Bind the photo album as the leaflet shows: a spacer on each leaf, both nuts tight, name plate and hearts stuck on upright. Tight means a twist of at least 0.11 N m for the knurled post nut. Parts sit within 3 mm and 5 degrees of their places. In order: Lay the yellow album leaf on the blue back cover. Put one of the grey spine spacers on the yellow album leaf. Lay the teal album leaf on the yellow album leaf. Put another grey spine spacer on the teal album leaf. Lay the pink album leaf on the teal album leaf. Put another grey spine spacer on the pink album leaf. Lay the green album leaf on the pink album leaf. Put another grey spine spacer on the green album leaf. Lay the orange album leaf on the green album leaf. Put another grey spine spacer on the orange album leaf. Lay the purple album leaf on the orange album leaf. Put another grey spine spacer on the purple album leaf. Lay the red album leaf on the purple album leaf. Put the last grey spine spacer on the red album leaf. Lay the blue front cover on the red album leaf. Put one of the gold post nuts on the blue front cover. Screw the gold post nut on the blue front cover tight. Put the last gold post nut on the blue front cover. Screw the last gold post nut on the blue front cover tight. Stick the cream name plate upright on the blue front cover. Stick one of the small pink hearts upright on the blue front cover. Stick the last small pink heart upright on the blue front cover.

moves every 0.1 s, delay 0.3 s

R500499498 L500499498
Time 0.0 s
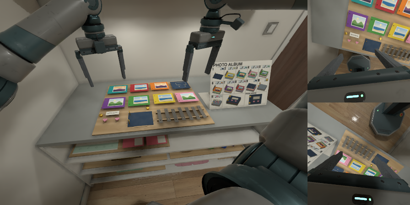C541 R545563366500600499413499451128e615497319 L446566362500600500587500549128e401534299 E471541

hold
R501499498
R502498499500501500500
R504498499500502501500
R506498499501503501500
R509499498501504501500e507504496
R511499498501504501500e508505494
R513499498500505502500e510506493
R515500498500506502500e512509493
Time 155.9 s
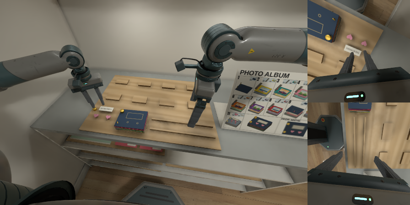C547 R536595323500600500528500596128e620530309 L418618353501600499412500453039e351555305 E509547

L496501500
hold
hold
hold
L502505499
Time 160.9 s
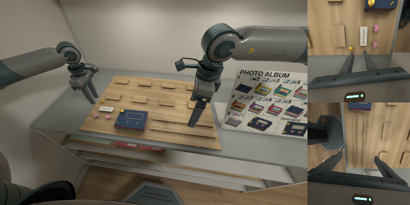C547 R536594323500600500528500596128e620529308 L413618364501600500508500400039e350555304 E509547

L503498506501475500500
hold
hold
hold
hold
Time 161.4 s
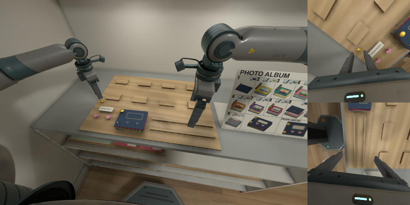C547 R536595323500600500528500596128e620529308 L416617371500600500565500424039e356555311 E509547

L501507499
L501515499
L501525499
L500529499
L500527499
L500522499
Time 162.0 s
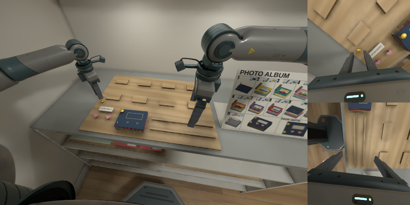C547 R536594323500600500528500596128e620529308 L416619371500600500566500425039e356556311 E509547

L501514499
hold
L501503499
Le501496502
hold
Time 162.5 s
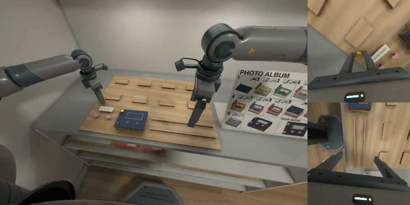C547 R536595323500600500528500596128e620529308 L416629371500600500566500425039e356560311 E509547

L501498499500500500475
hold
hold
hold
hold
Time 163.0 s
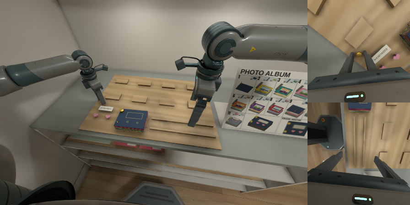C547 R536594323500600500528500596128e620528308 L416630371500600500566500425039e356558311 E509547

L500499499500500500492
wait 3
L501488499
L502477498
L506464493500498500500
L513459485500495500500
L525467471500491500500
